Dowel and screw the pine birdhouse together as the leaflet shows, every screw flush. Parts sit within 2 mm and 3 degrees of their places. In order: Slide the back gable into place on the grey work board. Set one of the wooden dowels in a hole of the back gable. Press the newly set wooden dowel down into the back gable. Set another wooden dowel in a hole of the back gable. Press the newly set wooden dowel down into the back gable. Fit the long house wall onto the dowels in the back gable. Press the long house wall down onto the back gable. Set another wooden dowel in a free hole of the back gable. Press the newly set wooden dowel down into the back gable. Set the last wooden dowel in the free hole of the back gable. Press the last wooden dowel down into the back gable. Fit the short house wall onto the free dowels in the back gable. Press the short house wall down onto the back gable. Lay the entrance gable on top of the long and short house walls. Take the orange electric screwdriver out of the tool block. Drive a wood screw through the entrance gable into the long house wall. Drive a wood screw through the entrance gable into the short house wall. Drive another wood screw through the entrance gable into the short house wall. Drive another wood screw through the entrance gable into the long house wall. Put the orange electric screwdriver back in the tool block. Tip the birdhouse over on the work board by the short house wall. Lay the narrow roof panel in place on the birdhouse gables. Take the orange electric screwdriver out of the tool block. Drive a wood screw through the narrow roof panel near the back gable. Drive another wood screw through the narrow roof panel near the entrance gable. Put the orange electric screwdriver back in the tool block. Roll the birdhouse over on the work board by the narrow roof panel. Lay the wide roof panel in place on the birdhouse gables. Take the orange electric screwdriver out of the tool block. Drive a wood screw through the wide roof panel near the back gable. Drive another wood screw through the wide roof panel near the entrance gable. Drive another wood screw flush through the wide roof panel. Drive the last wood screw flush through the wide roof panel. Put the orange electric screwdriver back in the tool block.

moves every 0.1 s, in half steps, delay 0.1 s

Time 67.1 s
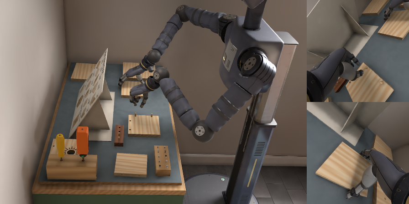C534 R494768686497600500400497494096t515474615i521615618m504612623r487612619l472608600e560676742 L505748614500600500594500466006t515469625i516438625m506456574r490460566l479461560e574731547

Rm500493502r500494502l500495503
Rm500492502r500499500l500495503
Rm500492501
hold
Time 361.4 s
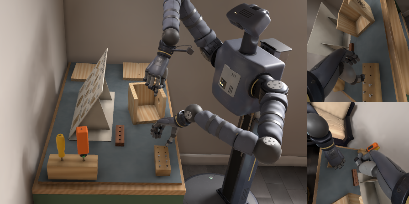C534 R524700574500600500452500412000t538581584i520578629m505561605r488553597l475548586e539631674 L534750552472594481556500417046t515484624i521422626m504423626r488422621l472420609e618701487

Rt504501499i501512497m499515508r500517509l500503506
Rt510502494i500510497m499511507r500514508l501503506
Rt513505488i500506498m500508506r500510506l502504506
R498500503t510505488m500507506r500507506l502504505
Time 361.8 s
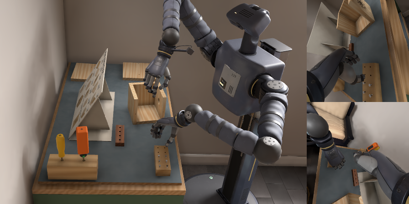C534 R524700574500600500452500412000t548586580i521593626m504580617r488573610l473554596e539631674 L534750552472594481556500417046t515484624i521422626m504423626r488422621l472420609e618701487

R486500519499504502500m500507505r500506505l502504505e488516523
R471500541498508503500m500507505r499506505l502505505e484522545
R453500565496512505500m500507504r499507504l502505505e484530567
R443500582496516505500m500507503r499507504l502506504e485542583
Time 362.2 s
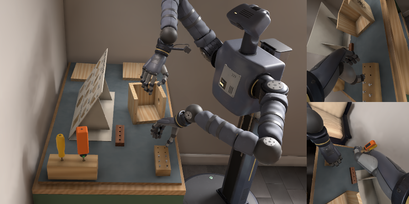C534 R518700582498600498447497415000t553589571i521593626m504589623r488582617l473560603e536636683 L534750552472594481556500417046t515484624i521422626m504423625r488422621l472420609e618701487

R437500590496518505500m500504502r500508504l501506504e484556590
R434500591497518508500r500507503l501507504e490558589
R432500591497518508500r500507502l500507503e495562585
R433500592497518508500l500507502e504560580
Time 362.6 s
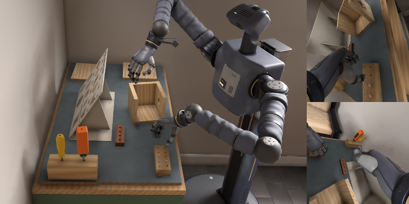C534 R505700600493600496437493423000t553589571i521593626m504593625r487590621l474567607e534645698 L534750552472594481556500417046t515484624i521422626m504423625r488422621l472420609e618701487

R433500592497518508500l500507502e508566575
R433500592497520508500l499506502e511566567
R433502592497520508500l499506501e520556561
R434500591497518508500l499507500
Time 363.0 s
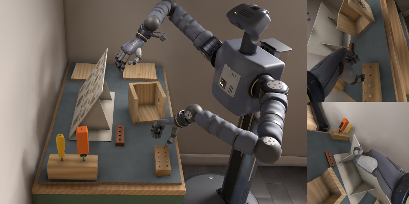C534 R490700620487599494427487433000t554589571i521593626m504593625r487593621l473576610e536660716 L534750552472594481556500417046t515484624i521422626m504423625r488422621l472420609e618701487

R434498591497518508500l499508500
R433500590497518508500e518556540
R433502590497518508500l499506500
R433500592497520508500l499505499
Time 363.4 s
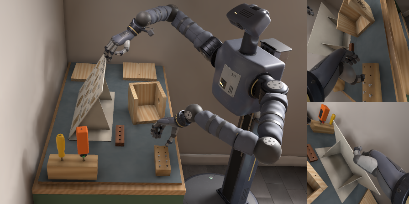C534 R475700641481598493419480444000t554589571i521593626m504593625r487594621l472584610e541672727 L534750552472594481556500417046t515484624i521422626m504423626r488422621l472420609e618701487

R433498592497520508500
R434500591497518508500
R433500590497518508500
R432500591497518508500
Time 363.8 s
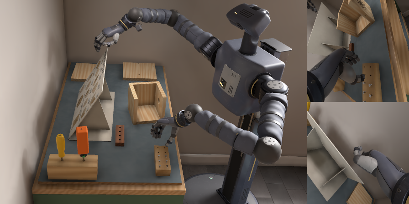C534 R460700661475597494413475457000t553589571i521593626m504593625r487594621l471585610e545680732 L534750552472594481556500417046t515484624i521422626m504423626r488422621l472420609e618701487

R433502592497520508500
R434500591497520508500e505502504
R434500591497518508500e500498500
R433500590496518509500e495498496
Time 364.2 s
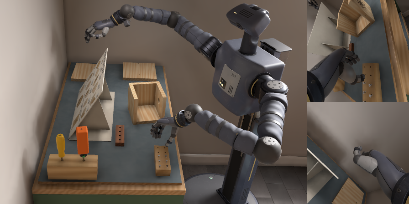C534 R444700682469595495409469471000t553589571i521593626m504593625r487594621l471585610e546683734 L534750552472594481556500417046t515484624i521422626m504423625r488422621l472420609e618701487

R434512588497518508500
R435526586497518508500
R441548578497518508500
R451568568498516506500
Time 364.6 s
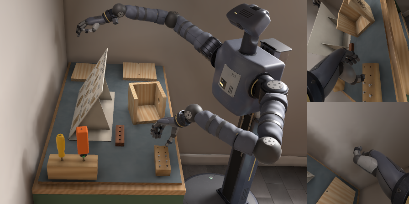C534 R429704702463593497408463485000t553589571i521593626m504593625r487594621l471585610e544683732 L534750552472594481556500417046t515484624i521422626m504423625r488422621l472420609e618701487

R461588553498512506500
R469600539498508503500
R476606530498506503500
R481610526499506504500
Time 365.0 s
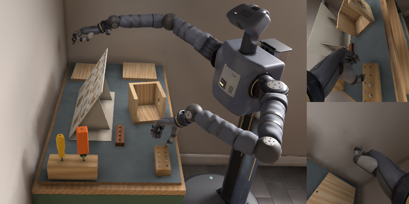C534 R421724713461592498408461493000t553589571i521593626m504593625r487594621l471585610e541686730 L534750552472594481556500417046t515484624i521422626m504423625r488422621l472420609e618701487

R483612527500506503500e477530484
R482608524499504502500
R484602523499504502500
R483590520499504502500
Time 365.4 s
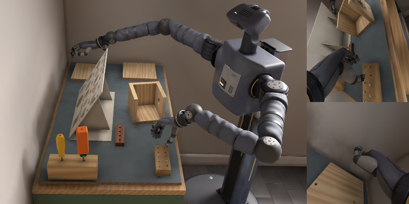C534 R417749718459591499409459496000t553589571i521593626m504593625r487594621l471585610e536692726 L534750552472594481556500417046t515484624i521422626m504423625r488422621l472420609e618701487

R485574517499504502500
R491560516
R497536510502502501500
R499514504
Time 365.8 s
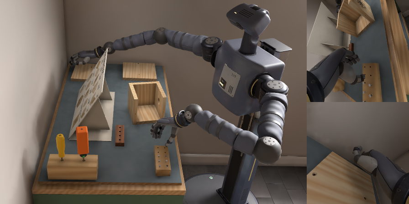C534 R414764722458591499409458499000t554589571i521593626m504593625r487594621l471586610e531703721 L534750552472594481556500417046t515484624i521422626m504423626r488422621l472420609e618701487

hold
hold
hold
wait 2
R500500497
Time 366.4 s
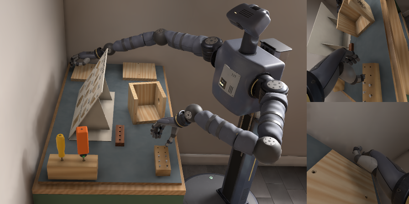C534 R414765722458591500409458499000t554589571i521593626m504593625r487594621l471586610e531704720 L534750552472594481556500417046t515484624i521422626m504423625r488422621l472420609e618701487

hold
hold
hold
hold
R501498498
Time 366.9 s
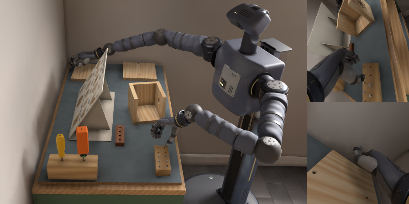C534 R414765722458591500409458499000t553589571i521593626m504593625r487594621l471586610e531704720 L534750552472594481556500417046t515484624i521422626m504423625r488422621l472420609e618701487

Re505508504
hold
Re505516504
hold
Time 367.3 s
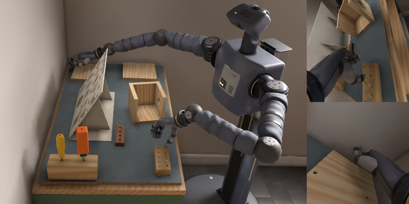C534 R414764722458591500409458499000t553589571i521593626m504593625r487594621l471586610e531706720 L534750552472594481556500417046t515484624i521422626m504423625r488422621l472420609e618701487

Re506520502
R500498500
Re504520501
Re507524500
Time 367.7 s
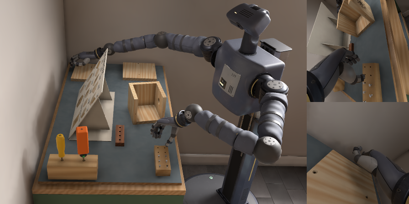C534 R414764722458591500409458499000t554589571i521593626m504593625r487594621l471587610e533709721 L534750552472594481556500417046t515484624i521422626m504423625r488422621l472420609e618701487

Re506522499
Re504520498
Re505522496
Re504522495
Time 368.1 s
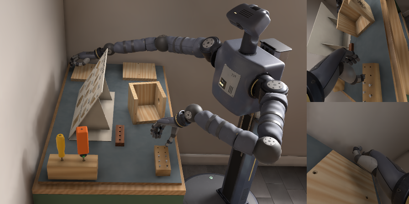C534 R414765722458591500409458499000t553589571i521593626m504593625r487594621l471587610e534715720 L534750552472594481556500417046t515484624i521422626m504423625r488422621l472420609e618701487

Re504522495
Re505524494
Re501524491
Re501524488
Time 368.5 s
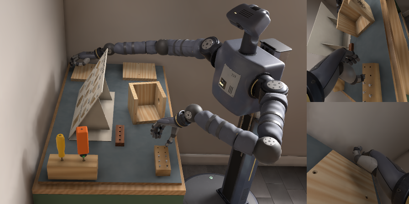C534 R414765722458591500409458499000t553589571i521593626m504593625r487594621l471587610e535720719 L534750552472594481556500417046t515484624i521422626m504423625r488422621l472420609e618701487

Re501526488
R500512500
R500530500
R504534501
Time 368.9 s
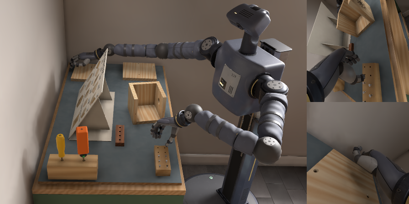C534 R414767722458591500409458499000t554589571i521593626m504593625r487594621l471587610e535724717 L534750552472594481556500417046t515484624i521422626m504423626r488422621l472420609e618702487

R514530501
R534518497
R554506490
R568504485i500498500r500499501l500504498
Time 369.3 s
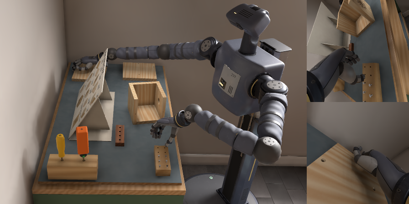C534 R421772721457590500410457499000t554589571i521595625m504593625r487595621l471589609e542726723 L534750552472594481556500417046t515484624i521422626m504423625r488422621l472420609e618701487

R573502481498500499500i500496500l500507497e566496555
R571502480i500495500r501498501l501510496
R570502482i500494500r501497501
R570500482r501497500l499504498
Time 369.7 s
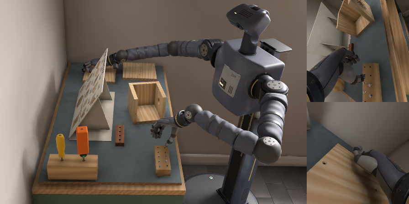C534 R434772718457590500410457499000t553589571i521593625m504593625r488594622l472594607e553725731 L534750552472594481556500417046t515484624i521422626m504423626r488422621l472420609e618702487

R570500482l499494502
R569500483i501500501r499500499l499492503
R568500485i501503501r499501499
R550492489i501505501r498502498l500497501
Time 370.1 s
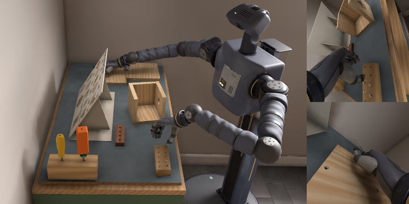C534 R450772714457591500409457499000t553589571i521591625m504593625r488594622l471591608e567728737 L534750552472594481556500417046t515484624i521422626m504423625r488422621l472420609e618702487

R525482493i500505500l500497501
R504470495i499502500r499498499l500498501
R496460499i499499499r500497501l500499500
R496466499i499497500r501499501
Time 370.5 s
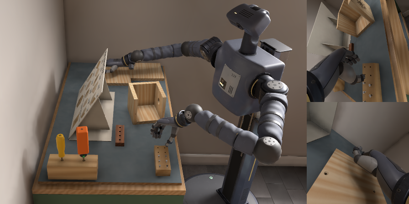C534 R454766713458591500409458499000t554589571i521596626m504593625r486594620l471588610e572726739 L534750552472594481556500417046t515484624i521422626m504423626r488422621l472420609e618702487

Rr501500501l500501500
Ri500499500
hold
hold
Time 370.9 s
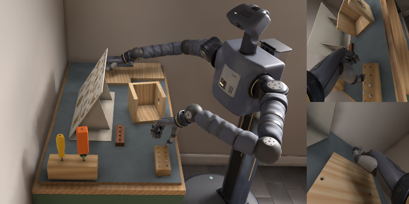C534 R454764713458591500409458499000t554589571i521593626m504593625r487594621l471589609e572726740 L534750552472594481556500417046t515484624i521422626m504423626r488422621l472420609e618702487

hold
R502484501501500506500 L500478500t500506500i500495500m500494500r500494500l500495500
R502470501499500512500 L499456502500498500500t500514500i500487500m500486500r500486500l500487499
R502468501499500514500 L494446505504486501500t500522500i500479500m500478500r500481500l500482496
R502472501501500513500 L488450513510472500500t500523498i500477498m500477499r500480500l500482493
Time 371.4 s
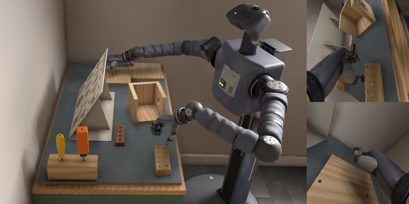C534 R454760713453588499412453499000t553589571i521593626m504593625r487594621l471589609e575728739 L533744552472594481557500418063t515492624i521414626m504414626r488413622l472410609e617699487

R501482498500500507500 L480462518513460499500t500516498m500484499l500489495
R500494500 L475476521514452498500r500491500l500494497
L473480520516450499500r500495500
L475482521517448500500e456494520
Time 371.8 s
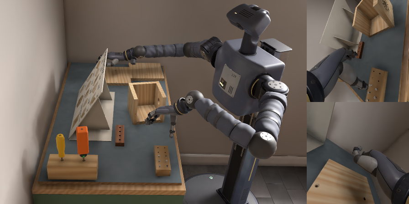C534 R454756713449586500414449499000t554589571i521593626m504593625r487594621l471589609e576729739 L530737556478596482577506437096t515511623i521395624m504394625r487396622l472397603e612698489

L476482520516448499500
L476480520516450499500
L475480521516450499500
L475482521516448499500
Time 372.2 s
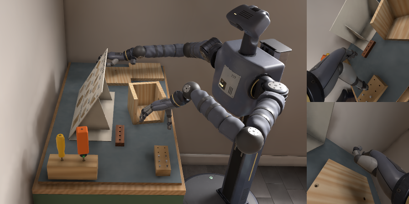C534 R454757713449586500414449499000t554589571i521593626m504593625r487594621l471589609e576730739 L524732561486598488597511477096t515512623i521394624m504394625r487393622l472396602e598696496

L476482520516448499500
L478482521514450501500
L478480521514450501500
L476482520516450499500
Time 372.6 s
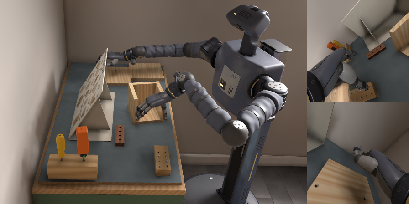C534 R454757713449586500414449499000t553589571i521593626m504593625r487594621l471589609e576730739 L519729565490599494599511512096t515512623i521394624m504394625r487393622l472396602e590696502

L476482520516450499500e454488546
L478482521516450499500e456486547
L479484519516452499500e460492545
L480486518513456499500e468484541
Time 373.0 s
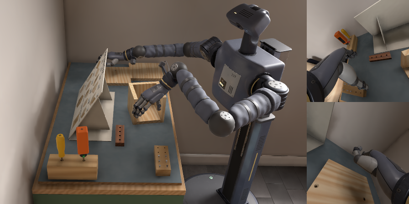C534 R454756713449586500414449499000t553589571i521593626m504593625r487594621l471589609e576729739 L514724570491600502586506550096t515512623i521394624m504394625r487393622l472396602e579694512

L483486513510464500500e479468529
L489490509507474500500e486464522
L496494505504486501500e495478511
L499498502
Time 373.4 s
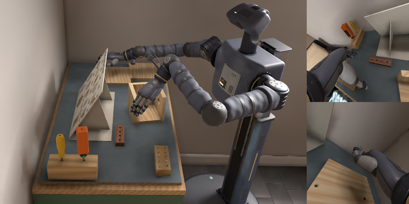C534 R454757713449586500414449499000t554589571i521593626m504593625r487594621l471589609e576729739 L510722574490599508568501573096t515512623i521394624m504394625r487393622l472396602e574687520

R501498498
hold
hold
hold
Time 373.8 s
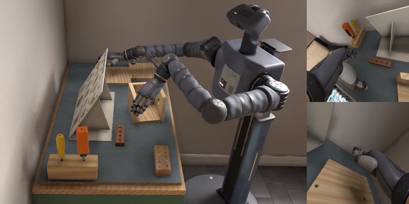C534 R454757713449586500414449499000t553589571i521593626m504593625r487594621l471589609e576729739 L510722574490599509568501574096t515512623i521394624m504394625r487393622l472396602e574687520

hold
Li498500500m500515500r500507501
Li496500500m500543488r500534498l501517506
Li495500500m501558464r502562474l505549500
Lm502544455r502556452l507563475
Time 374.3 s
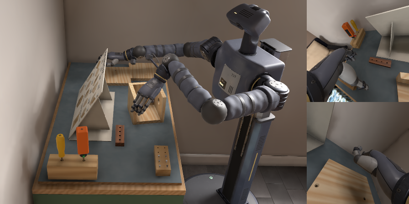C534 R454757713449586500414449499000t553589571i521593626m504593625r487594621l471589609e576729739 L510722574490599509568501574088t515512623i518394624m504423620r487414622l473405607e574687520

Lm502521465r503533451l505547451
Lr502508471l502516458
Lm500502493l500501481
Lm500501495r500500494l501499494
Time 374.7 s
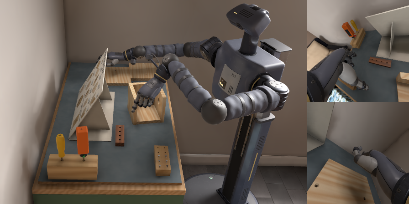C534 R454757713449586500414449499000t554589571i521593626m504593625r487594621l471589609e576729739 L510722574490599509568501574071t515512623i516395624m506456579r490461571l478461564e574687520

hold
R500500497 Lr500499497l501499497
R498500496 B500500498
R498498496500498500500 L500500503 B500500496
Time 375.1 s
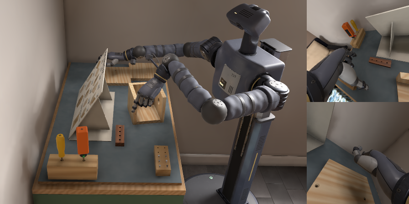C534 R454757712449586500414449499000t554589571i521593626m504593625r487594621l471589609e576729739 L510722574490599509568501574071t515512623i516395624m506457574r490460567l479461560e574687520

R498498496 L498500506500502500500 B500500495
R497500493 L498498506 B501500494
R495500489 L499500504 B501500493
R493500485500498500500 L498500503500502500500 B500500491
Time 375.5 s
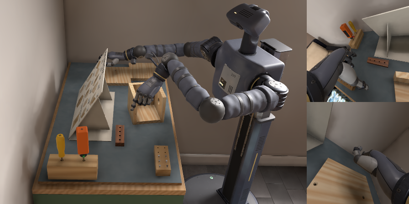C534 R454757714449586500414449500000t553589571i521593626m504593625r487594621l471589609e576729739 L509721577490599509570501572071t515512623i516395624m506457574r490460567l479461560e572687521

R493500483500496500500 L498500503 B500500490
R493498483 L499498504 B501500489
R491498479500496500500 L499500504 B501500488
R487500473500494500500 L498500503 B501500487
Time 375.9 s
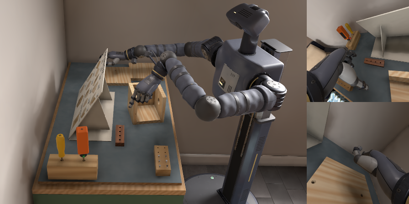C534 R455757716449586501414449501000t554589571i521593626m504593625r487594621l471589609e577729740 L507721582490599509572501569071t515512623i516395624m506457574r490460567l479461560e568687524

R487500471 L499500504501502498500 B501500486
R488500469500496500500 L499500504 B501500485
R486500468500494500500 L499500504 B500500484
R483498465500494500500 L499500504 B501500483
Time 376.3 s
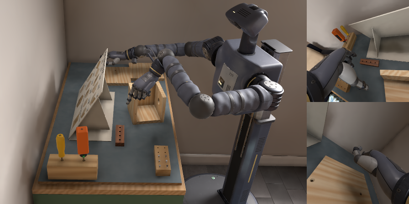C534 R456757717449586501414449501000t554589571i521593626m504593625r487594621l471589609e578729742 L504722588492599510576500565071t515512623i516395624m506457574r490460567l479461560e563687527

R483498463499494502500 B501500482
R482500460499492502500 L498500503499502502500 B501500481
R482502457500492500500 L499500504 B501500481
R480500456500492500500 B501500480
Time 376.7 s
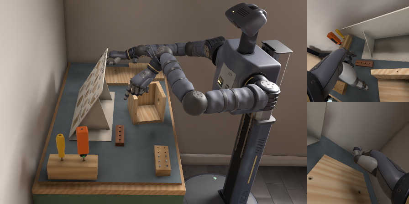C534 R457757718448586501414448502000t553589571i521593626m504593625r487594621l471589609e579730743 L502722597492599510581501559071t515512623i516395624m506457574r490460567l479461560e556687533

R478500455500492500500 L500500503 B501500479
R477498454500492500500 B501500478
R476498451500492500500 L499500502 B501500478
R476500448500492500500 L499500502 B502500477
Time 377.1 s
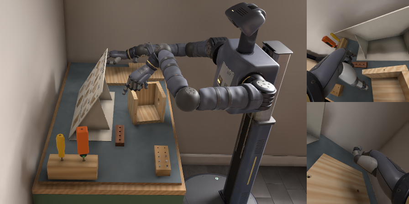C534 R457757719449586502414449502000t553589571i521593626m504593625r487594621l471589609e579732743 L500722607492599511584501554071t515512623i516395624m506457574r490460567l479461560e550687539

R476500448500492500500 L500500503 B502500477
R474500447499492502500e467508484 L500500503501502498500 B501500477
R474500447499490502500e466508483 B501500476
R475498445500490500500e466512478 B501500476
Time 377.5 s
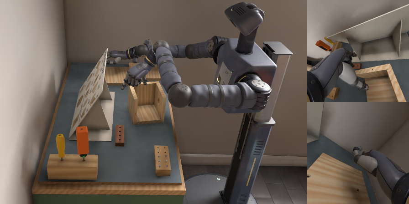C534 R458757720448586502414448503000t554589571i521593626m504593625r487594621l471589609e580735743 L498722617494599512588500547071t515512623i516395624m506457574r490460567l479461560e543687545

R474498444500490500500 B501500476
R472500443500490500500 L500500500 B502500476
R472500443500490500500 B502500475
R471500444500490500500 L499500502 B501500475
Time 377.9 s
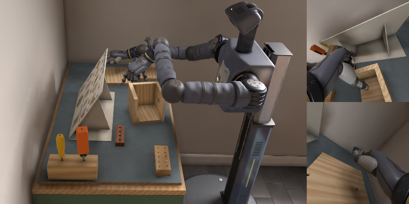C534 R458757720449586502414449503000t554589571i521593626m504593625r487594621l471589609e580738741 L497722627495599512592500540071t515512623i516395624m506457574r490460567l479461560e536687552

R472498443499492502500 B501500476
R473498441499490502500 B502500476
R472500443500490500500 B502500476
R471500444500490500500 L500500497 B501500476
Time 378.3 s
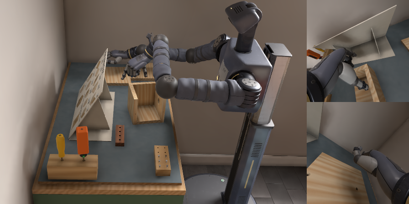C534 R458757721448586502414448503000t553589571i521593626m504593625r487594621l471589609e580740740 L498721636496599513594500534071t515512623i516395624m506457574r490460567l479461560e532687558

R472500443500490500500 L500500497 B501500477
R474498444500492500500 B501500478
R474498444500492500500 B501500478
R473500446500490500500 L500500497 B501500478
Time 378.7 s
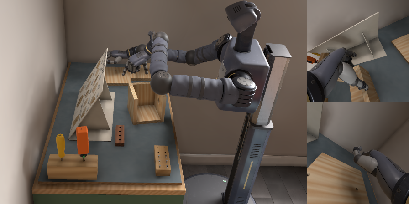C534 R458757720449586502414449503000t554589571i521593626m504593625r487594621l471589609e580742738 L498721645497599513596500527071t515512623i516395624m506457574r490460567l479461560e527687565

R473498448500490500500e470496483 L500500497 B501500479
R475498450499492502500 L500500497 B501500480
R478500449499492502500 L500500497500498500500 B502500480
R478500452500492500500 L500500497 B502500481
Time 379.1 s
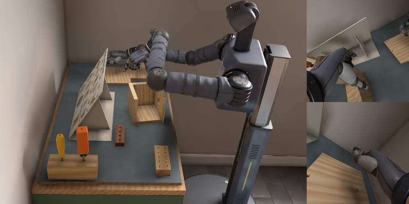C534 R458757720448586502414448503000t554589571i521593626m504593625r487594621l471589609e580742736 L499722653497599513598500521071t515512623i516395624m506457574r490460567l479461560e523687571

R476500455500492500500 L500500497 B501500482
R478500455500492500500 L499500494 B500500483
R480498456500494500500 B501500484
R480498459500494500500 L501498496 B501500485
